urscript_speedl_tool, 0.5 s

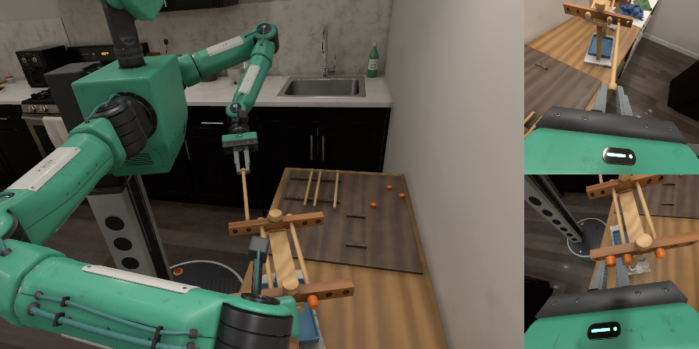R -45 442 329, -7 71 70, 100 0 9, 17. L -94 471 840, 8 53 -84, -100 0 -9, 17. Base. Camera 1504, -4 51 86, 100 8 0

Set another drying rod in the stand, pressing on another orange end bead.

speedl(in_tool([0.003, 0.001, 0.003, 0.00, 0.00, 0.00]), a=5) # right
rq_move(255) # right
speedl(in_tool([-0.001, 0.000, -0.002, 0.00, 0.00, 0.00]), a=5) # left
rq_move(255) # left
set_base([0.000, 0.000, 0.000])
